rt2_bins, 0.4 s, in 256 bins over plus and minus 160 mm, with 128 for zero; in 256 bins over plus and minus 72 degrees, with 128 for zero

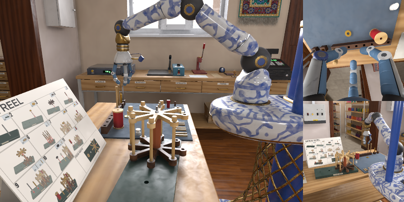R 632 -109 203, 1 0 -100, 60 80 1, 35, tips 0 -26 146, 22 13 146, -22 13 147. Base. Camera 419 904 405, 7 -96 -28, -100 -7 0

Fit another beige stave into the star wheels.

0 164 79 123 127 128 115 191 128 128 128 128 128 128 128 128 128 128 128 128
